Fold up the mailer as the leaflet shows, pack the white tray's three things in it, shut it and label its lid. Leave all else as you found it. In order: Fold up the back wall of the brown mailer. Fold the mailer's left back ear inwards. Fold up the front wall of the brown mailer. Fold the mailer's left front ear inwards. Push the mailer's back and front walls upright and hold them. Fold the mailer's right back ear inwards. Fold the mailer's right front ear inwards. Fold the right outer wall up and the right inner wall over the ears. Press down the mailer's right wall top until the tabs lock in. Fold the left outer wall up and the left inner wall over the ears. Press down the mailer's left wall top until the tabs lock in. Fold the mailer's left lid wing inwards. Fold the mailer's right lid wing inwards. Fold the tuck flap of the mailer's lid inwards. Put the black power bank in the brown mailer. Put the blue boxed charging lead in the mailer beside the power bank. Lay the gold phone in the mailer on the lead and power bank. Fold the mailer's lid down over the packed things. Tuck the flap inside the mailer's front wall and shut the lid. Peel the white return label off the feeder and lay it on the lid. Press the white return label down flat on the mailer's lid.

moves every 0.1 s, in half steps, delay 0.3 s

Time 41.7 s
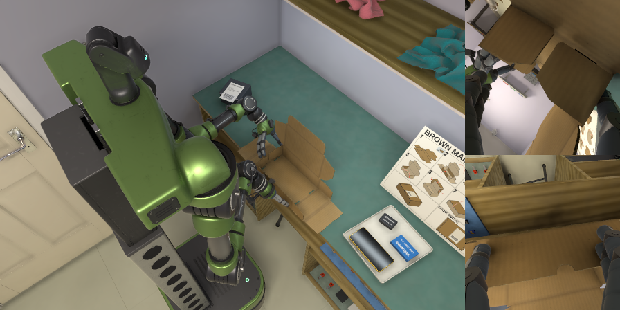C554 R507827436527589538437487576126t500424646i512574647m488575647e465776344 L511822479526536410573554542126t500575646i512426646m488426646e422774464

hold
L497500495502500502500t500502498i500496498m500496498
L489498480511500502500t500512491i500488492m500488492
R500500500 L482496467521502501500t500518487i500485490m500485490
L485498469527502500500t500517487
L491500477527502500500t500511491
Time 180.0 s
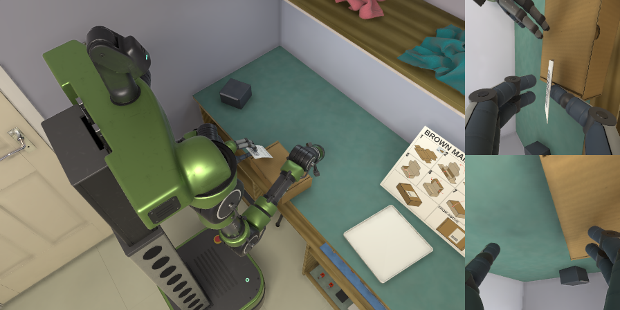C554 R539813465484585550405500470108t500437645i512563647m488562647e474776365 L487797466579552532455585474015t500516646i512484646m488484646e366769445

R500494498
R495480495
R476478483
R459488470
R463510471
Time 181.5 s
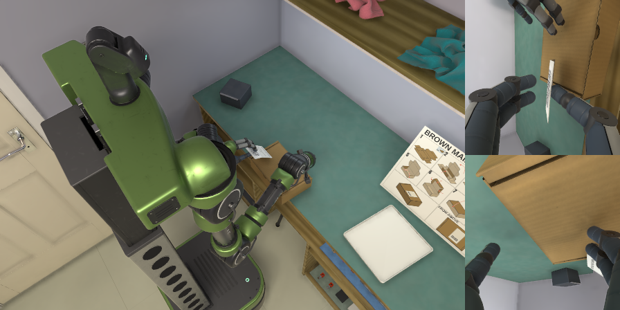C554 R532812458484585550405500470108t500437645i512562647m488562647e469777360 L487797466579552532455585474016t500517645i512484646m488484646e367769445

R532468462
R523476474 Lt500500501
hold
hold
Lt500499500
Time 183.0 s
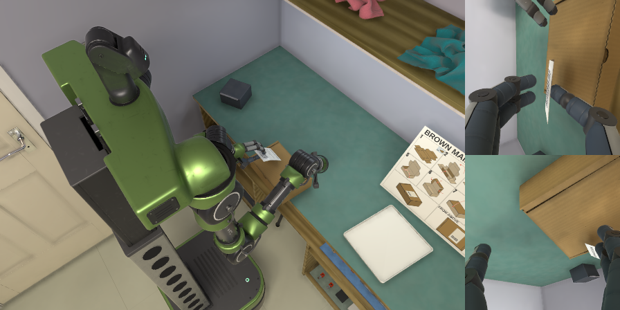C554 R542807448485588545401485496126t500425645i512574647m488574647e474776364 L499796460580552530454585474015t500517646i512484646m488484646e381774449

R505518493477548524500 L539520475t500501500
R506518492477548524500 L519530485
R505520495477552524500 L497534488502502498500
R503524497475552524500 L485534489
R497530507480544521500 L479532488503502495500
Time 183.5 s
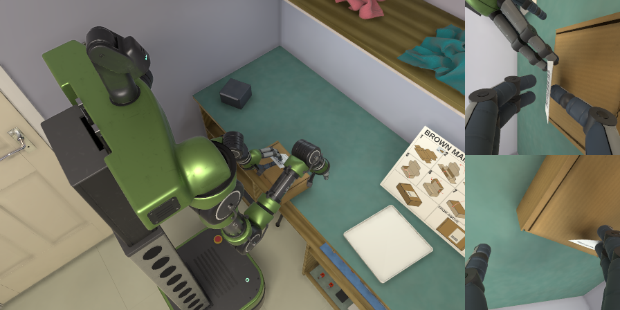C554 R543812447483592535411470535126t500425645i512574647m488574647e481775372 L512798453581552528454585474016t500517646i512484646m488484646e392776450

R491536516485530516500 L479534490503500495500
R488538519 L483532489503500495500
R487538515497506503500 L486530491503500495500t500499500
R492534508
R495530503
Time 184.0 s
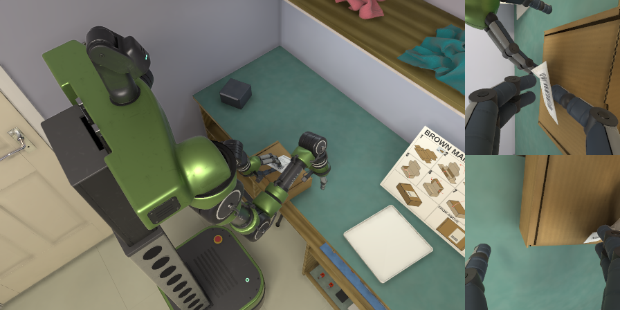C554 R543818448479594527433466565126t500425645i512574647m488574647e487772380 L510806451582549528457587475016t500518646i512484646m488484646e386775451

R498518500 L498502498
R498510498
Ri500497501
hold
Ri500495502m500497501
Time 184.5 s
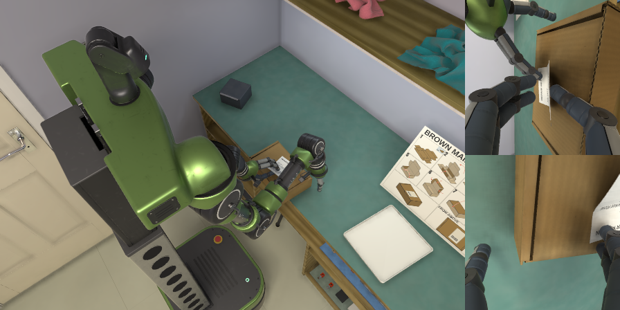C554 R542824449478594528434465566126t500425645i512577645m488576646e487772380 L508809450583547529458588476016t500517646i512484646m488484646e385775452

Lt500500499
Ri500494503m500496502
hold
Ri500493503m500495502
Rm500495502 L498500498t500501500i500505500m500504500
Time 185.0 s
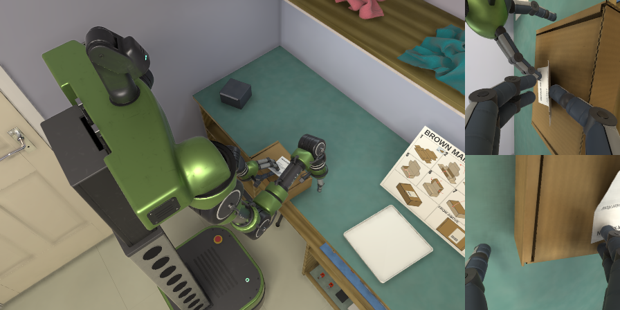C554 R542824449478593528434464566126t500425645i512577645m488576646e487772380 L508809450583548529458588476016t500517645i512484646m488484646e385775452

Ri500492503m500495502 L498506500
Rm500495502 L498510500i500505500m500504500
Ri500492503 L500510502i500505500m500504500
Ri500492503m500495502 L501506504t500501500i500505500m500504500
Ri500491503m500494502 Li500505500m500504500
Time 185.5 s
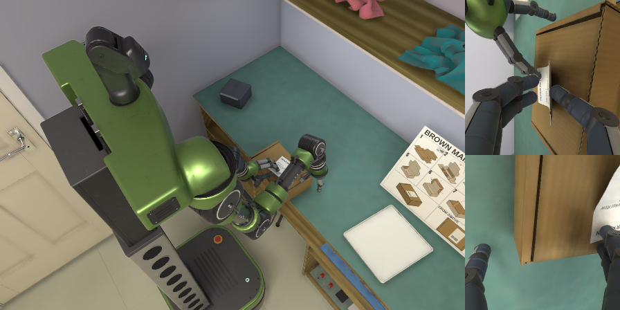C554 R542824449478593529434464566126t500425645i512576646m488575646e487772380 L509810450583547529458588476013t500518645i512488647m488488646e385775452

R498498498 Li500505500m500505500
R500482498i500491503 Lm500505500
R506470488i500491503m500495502 Lt500498499i500501499m500501499
R516468470m500496502 Lt500495498i500502498m500501498
R526472453i500502500m500502500 L498498498t500492497i500504497m500503497
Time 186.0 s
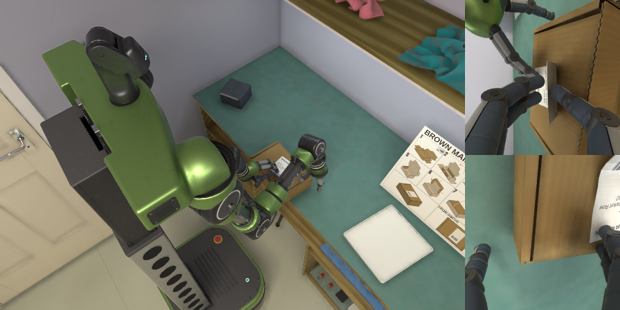C554 R542823449478593528434464566126t500425645i512573647m488573647e487772380 L509811450583548529458588476007t500519645i512495647m488494647e385775451

R532478442i500506498m500504499
R529484448i500506498 Lt500495499i500505498m500502499
R519490467m500502499 Lt500497499m500501500
Lt500498500
Li500506498
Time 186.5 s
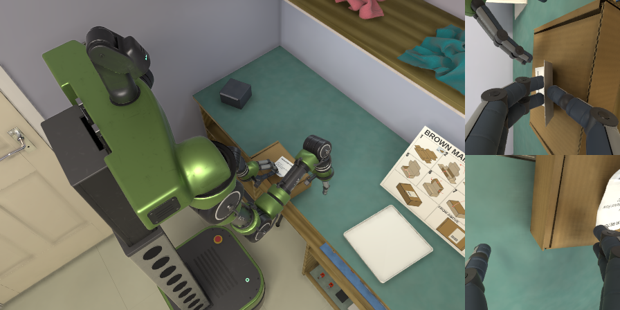C554 R547818440479594527434465567126t500425645i512572647m488573647e487773377 L509811450583548529458588476000t500514643i512496645m488497644e385775452

Lt500497500
Lt500496499m500501500
L503492503498500502500
L510478510494500508500i500507497
L518466518489500513500m500501500
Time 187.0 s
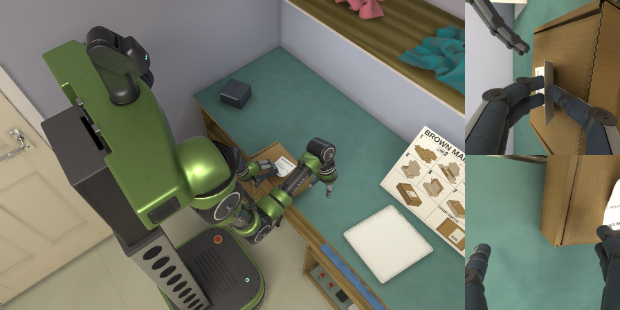C554 R549817439479594527434466567126t500425645i512573647m488574647e487773376 L509811450583548529458588476000t500514644i512496646m488498644e385775452

L523462521487500515500
L523462521485500516500t500499500i500502499m500499501
L523466521485500516500t500501501i500501500m500497502
L524468523487500513500
L524472523489500513500i500499501
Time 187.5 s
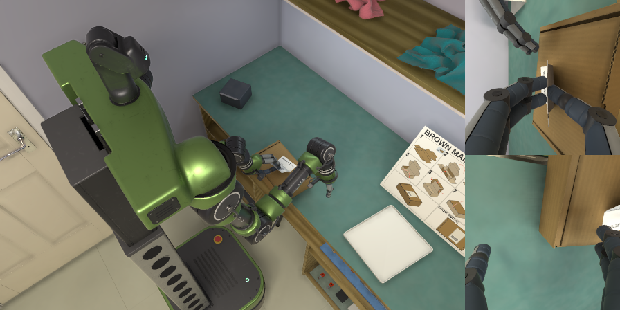C554 R549818439479594527434466567126t500425645i512573647m488574647e487773377 L512805454579557525451581469000t500513644i512498645m488499644e393776449

L521476522490500512500
L518478516490500510500t500499499
L513480513492500508500t500498499i500502499m500501499
L510480510495500505500i500501500m500501500
L508484506497500505500
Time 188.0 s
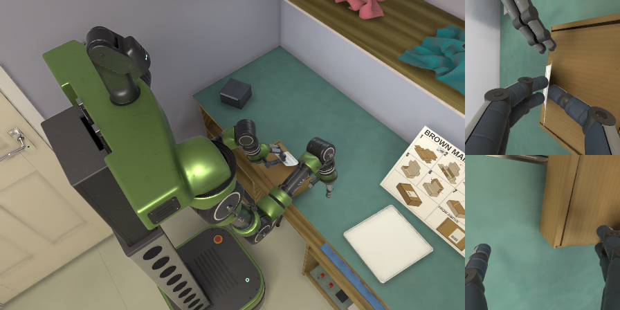C554 R549818439479594527434466567126t500425645i512573647m488574647e487773376 L517800458573566519443573462000t500514645i512498646m488496646e405777448

hold
hold
L498498500t500499500i500501499
hold
hold
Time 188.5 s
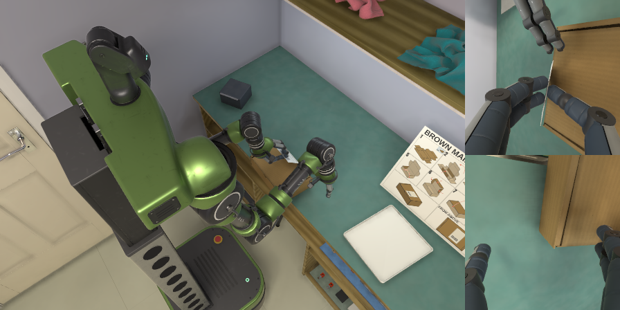C554 R549818439479594527434466567126t500425645i512573647m488574647e487773376 L519797460570569517441570461000t500513644i512498646m488497646e410777449

R497498488500502500500 L498492490493504485500i500501500
R497496476 L496486480486508474500
R495494468500504500500 L488492476489510468500t500498499i500502499m500502499
R495492468 L483502477495508470500i500502499
R493492477 L480516482501504479500
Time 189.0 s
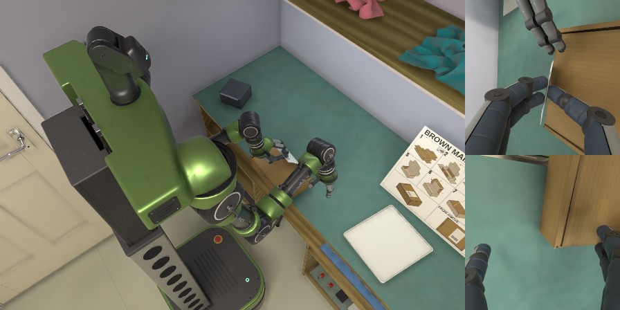C554 R548818437479594527434466567126t500425645i512573647m488574647e486773375 L519796459575565513445572459000t500513644i512498646m488497646e406777449

R491494488 L480526486503502487500t500497499i500503499m500503499
R489494496 L479532486
R487494499 L474536485501500496500
R485492499 L472538484m500502499
R487492499 L472538484502500498500
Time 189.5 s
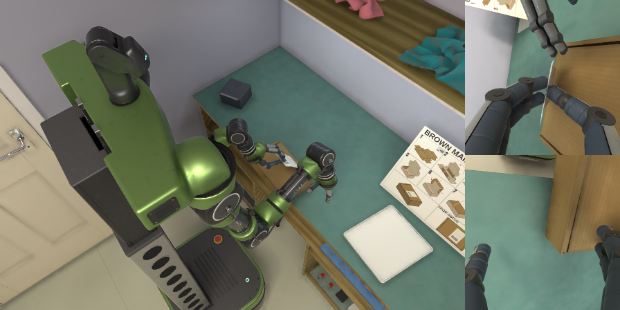C554 R547816433479594528435466568126t500425645i512573647m488574647e484774373 L516799455584553510454580460000t500513644i512499646m488497646e394776447

L474538485503500497500
R496498499 L479538488
L486538491502500498500
L490534494
L493522495
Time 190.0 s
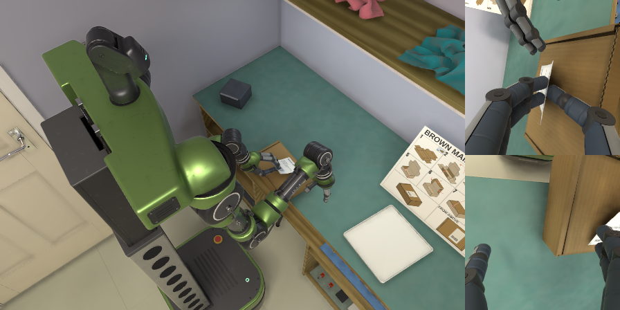C554 R545815433479594528435466568126t500425645i512573647m488574647e483774372 L511808452585551511456581461000t500513644i512499646m488497646e385775447

R498498498
L498502498
hold
hold
R483502524
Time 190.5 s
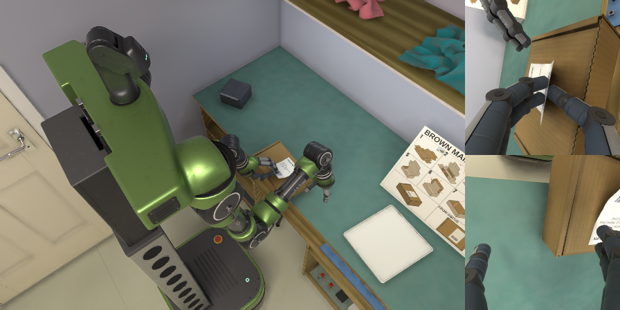C554 R545815433479594527435466568126t500425645i512573647m488574647e483774372 L509812451586551511457581461000t500513644i512499646m488497646e383774447

R470506550
R461510564
R463512562
R469520546
R480530529
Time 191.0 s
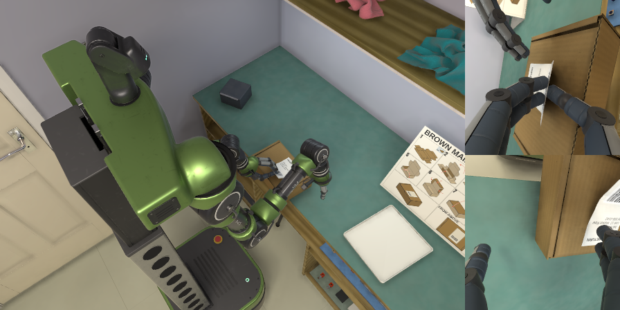C554 R541816439479594527435466568126t500425645i512573647m488574647e483774374 L509812451585551511457581461000t500513644i512499646m488497646e383774447

R489534515
R495532505
R498528500
R498526498
R498520498
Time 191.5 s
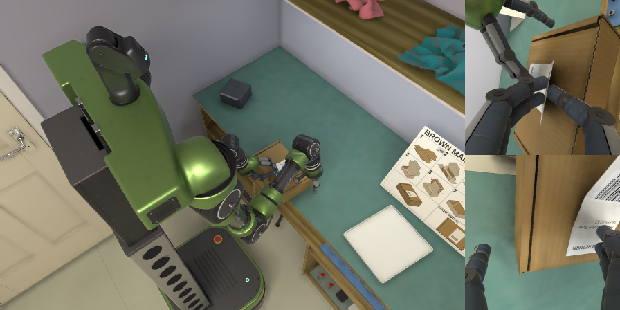C554 R537822446479594527435466568126t500425645i512573647m488574647e483774377 L509812451586551511457581461000t500513644i512499646m488497646e383774447

hold
Ri500496502m500497501
Ri500495502
Ri500494503m500495502
Ri500493503m500494502
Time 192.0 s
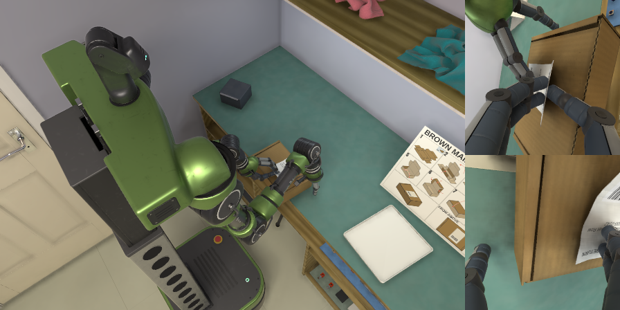C554 R537825446478593529436464567126t500425645i512578645m488578645e483774376 L509812451586551511457581461000t500513644i512499646m488497646e383774447

Ri500492504m500493503
Ri500491504m500493503 Lm500501500
Ri500490504m500492503 L500494502t500499500i500501500
Rm500492503 L501490504t500501500i500499500m500499500
Ri500489503 L496490501t500502500i500498500m500498500
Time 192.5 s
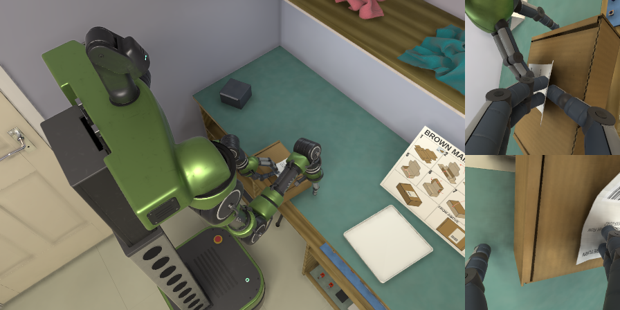C554 R537825446478593530436463567126t500425645i512578645m488577645e483774376 L509812451586551511457581461000t500513644i512499646m488497646e383774447

Ri500489504m500492504 L489494498t500503500i500496500m500496500
R497508497i500489504m500491504 L483498496t500504500i500495500m500495500
Ri500488505 L480498494t500505500i500488500m500490500
Lt500505500i500489501m500491501
Ri500488504m500490503 Lt500505500m500493501
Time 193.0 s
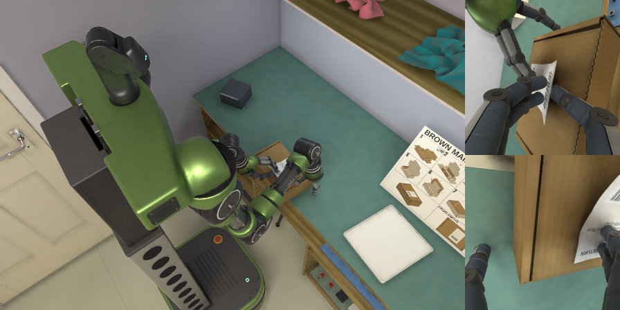C554 R537825446477593530436463567126t500425645i512577645m488576646e483774376 L509811451586551511457581461006t500518645i512495646m488494646e383774447

Ri500487504 L493498497t500504500
Rm500489503 Li500498500
Rm500489504 Lm500499500
Ri500487505 Lt500499500m500499500
Lt500496500
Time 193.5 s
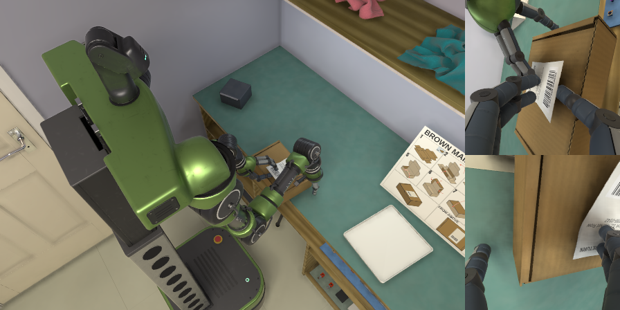C554 R537825447477593530435463567126t500425645i512575646m488575646e483774376 L507811451586550511457582461023t500525646i512485647m488485646e381774447

Ri500487505m500489504 Lt500493500
Lt500493500
Lt500496500
Rm500488504
Ri500486504
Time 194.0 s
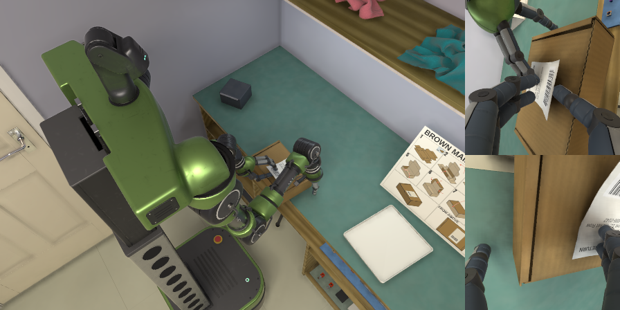C554 R537825447477593530435463567126t500425645i512575646m488575646e483774376 L507811451586551511457581461018t500519645i512484646m488484646e381774447

L502500500497500505500
L504500501489500517500
Ri500486505m500488505 L507502505482500529500
L510502506478500538500
L510502506478500540500
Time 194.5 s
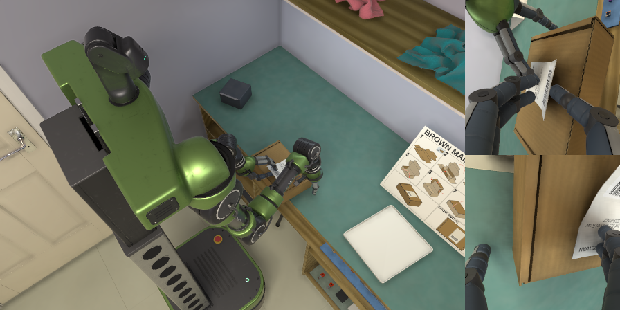C554 R537825447477593530435463567126t500425645i512574646m488575646e483774376 L507811451584554510454579459016t500518645i512484646m488484646e383774447

L509500504480500537500
Rm500487504 L507500503482500531500
L502500502487500523500
L498500498489500517500
L497500497494500510500
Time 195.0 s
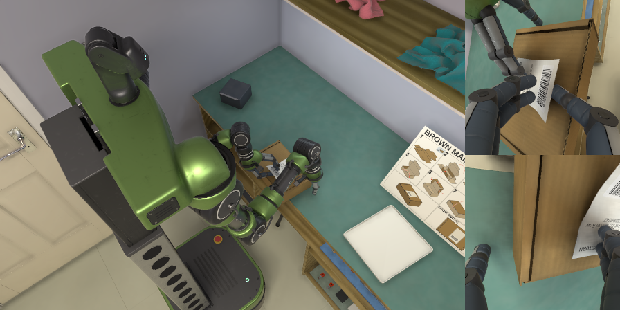C554 R537825447477593530435463567126t500425645i512575646m488575647e483774376 L508812452566575499436557449016t500517645i512484646m488484646e399777448

Ri500485505 L497500497495500507500
hold
hold
hold
hold
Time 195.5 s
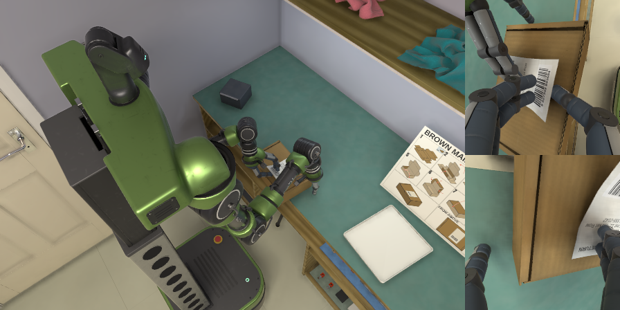C554 R537824447477593530435463567126t500425645i512574647m488574647e483774376 L508812451560580495431548446016t500517645i512484646m488484646e404777448

Ri500485504m500487503
hold
L500500500
hold
Rm500488504
hold
Ri500486505
hold
Rm500488505 L497500497
L490498494
L482498492
Ri500485505 L477500489
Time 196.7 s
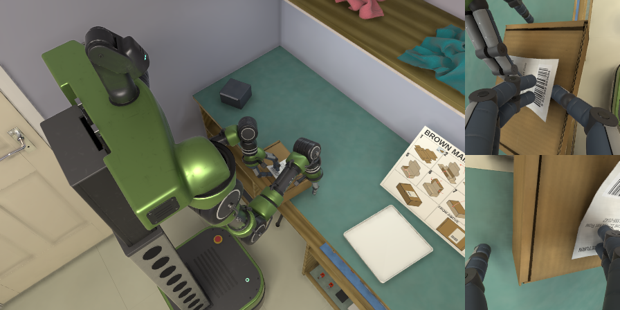C554 R537825447477593530435463567126t500425645i512574646m488574646e483774376 L508812451560580495431548446016t500517645i512484646m488484646e404777448

Rm500487504 L477500491
L486500493
hold
hold
hold
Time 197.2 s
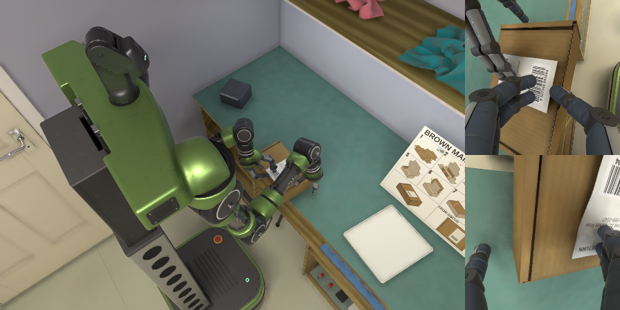C554 R537824447477593530436463567126t500425645i512574647m488574647e483774376 L504812449560580495431548446016t500517645i512484646m488484646e400777448

R499498496 L478504484520496487500
R499484496 L457510473539490475500
R497472495i500486504 L445516465552488468500
R490470492 L448524471554488465500
R471474482i500496501m500499500 L462544484548490467500
R451482472i500509497m500509497 L474564495544490470500
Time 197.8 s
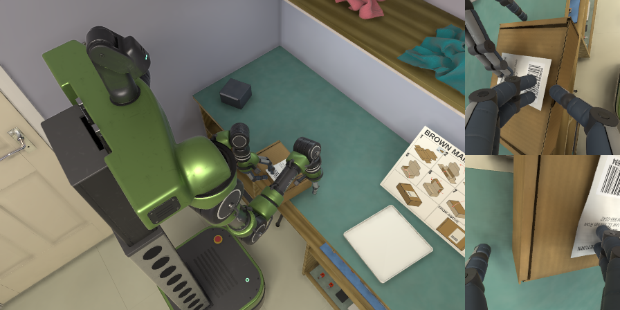C554 R537823447478593529435464567126t500425645i512568649m488568649e483774376 L500814447566575508437561451016t500517645i512484646m488484646e386775449

R436490463i500512496m500511496 L482578504543492472500
R434494460i500511496 L487578505541492472500
R452506468i500506498 L490554502529496481500
R471516482
R488524492m500501500 L498506500503500497500
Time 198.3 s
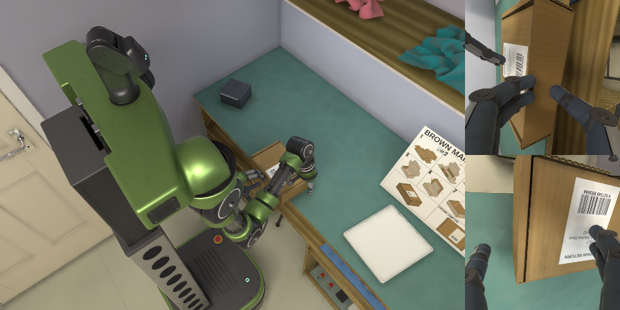C554 R529819441479594528435466568126t500425645i512570648m488571647e476776369 L493825446578549537458587474016t500517645i512484646m488484646e377772459

R496526499
R500528498
R500526498
L500500498
R498506498
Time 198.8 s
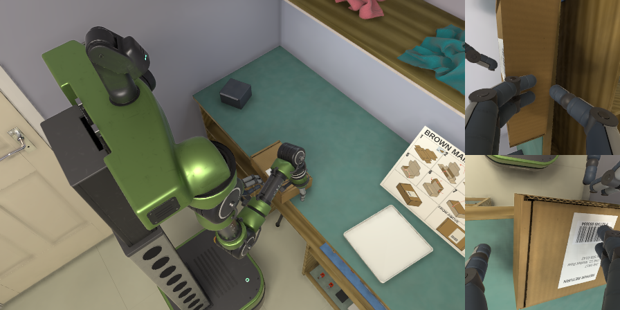C554 R524823439479594527435466568126t500425645i512574647m488574646e474776366 L493830446581541542464591482016t500517645i512484646m488484646e378772461

R498492498
R498478500m500498501
R500468500i500498501m500498501
R508466500
R533470499
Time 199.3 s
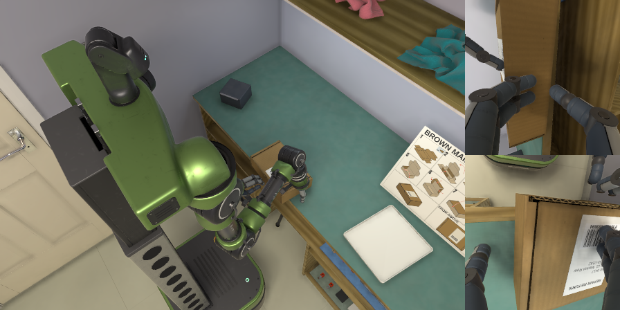C554 R524824438479594528435465568126t500425645i512575646m488575646e473776366 L493830446581541542464591482016t500517645i512484646m488484646e378772461

R553476500
R548486502
hold
hold
hold
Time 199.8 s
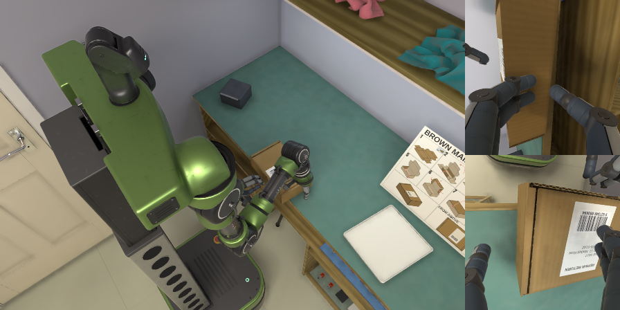C554 R530818439479594528435466568126t500425645i512574647m488574647e477776370 L493830446581541542464591481016t500517645i512484646m488484646e378772461

R498498498
hold
hold
R513500524
R526504543
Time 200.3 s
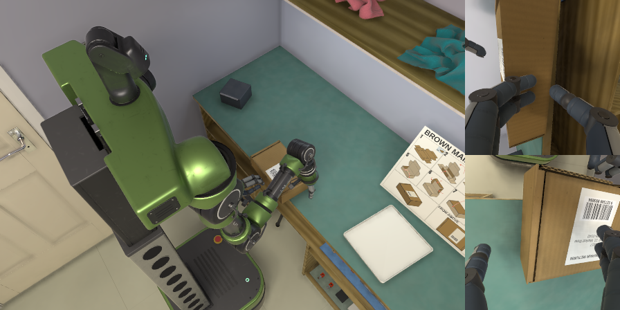C554 R532818439479594527435466568126t500425645i512574647m488574647e478775370 L493830446581541542464591481016t500517645i512484646m488484646e378772461

R526512543
R516522527
R504526509
R500524502
R498524498
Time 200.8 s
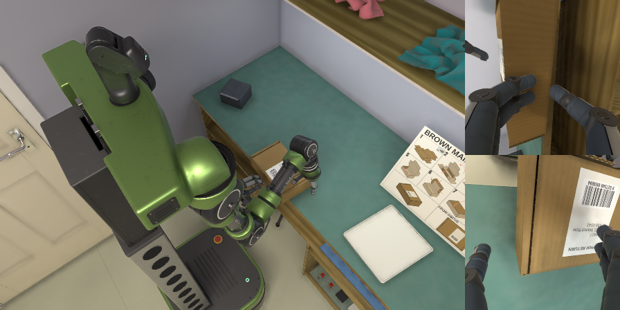C554 R536819445479594527435466568126t500425645i512574647m488574647e482774376 L493830446581541542464591481016t500517645i512484646m488484646e378772461

R498524498
R500518500
R500510498m500499500
R498494500i500498501
R496480501
